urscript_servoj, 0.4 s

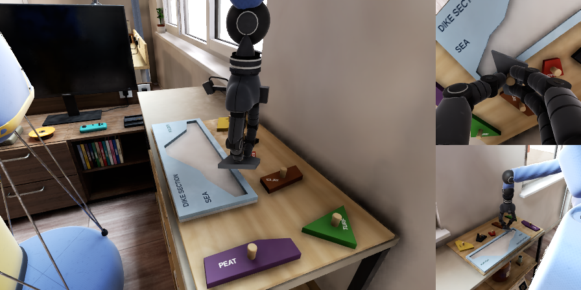R joints 113 62 -117 120 -79 5 103, 630 -401 102, 1 -1 -100, 72 69 0, 3, tips 0 -15 177, 15 12 178, -15 11 178. Torso joints 578. Camera 379 -801 388, 38 78 -50, 90 -43 1
servoj([1.9681, 1.0742, -2.0433, 2.1005, -1.3792, 0.0862, 1.7977])
rq_move(249)
set_thumb([0.000, -0.015, 0.177])
set_index([0.015, 0.012, 0.178])
set_middle([-0.015, 0.011, 0.178])
set_torso([0.578])

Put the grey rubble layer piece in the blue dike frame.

servoj([2.0090, 1.1312, -2.1086, 2.1632, -1.3649, 0.0706, 2.4176])
rq_move(255)
set_thumb([0.000, -0.012, 0.176])
set_index([0.015, 0.010, 0.177])
set_middle([-0.015, 0.009, 0.177])
